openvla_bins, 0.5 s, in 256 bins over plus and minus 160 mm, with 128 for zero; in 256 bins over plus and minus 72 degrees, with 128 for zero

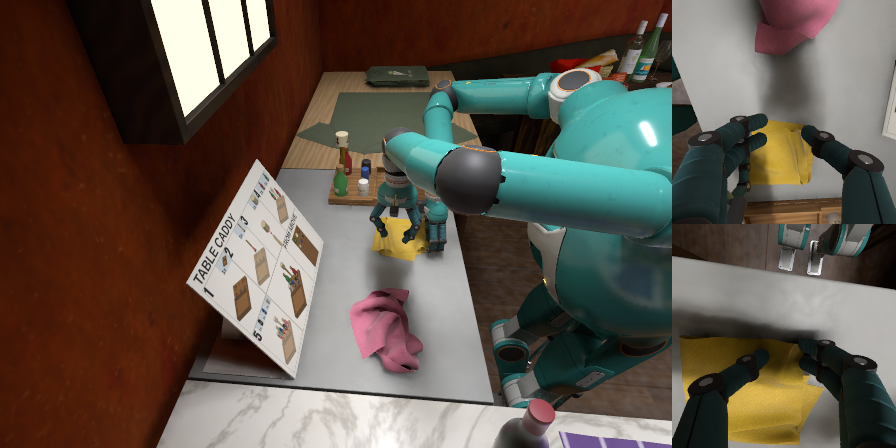R 260 49 1056, 5 81 58, 7 58 -82, 31, tips 0 -24 145, 12 23 147, -12 24 146. L 144 23 940, 5 79 61, -96 -12 24, 36, tips 0 27 145, 12 -25 147, -12 -26 147. Base. Camera 711, -4 -79 -61

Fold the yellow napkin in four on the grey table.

128 131 131 128 128 128 65 128 127 128 128 128 128 128 128 128 128 128 128 128 128 128 73 128 128 128 128 128 128 128 128 128 128 128 128
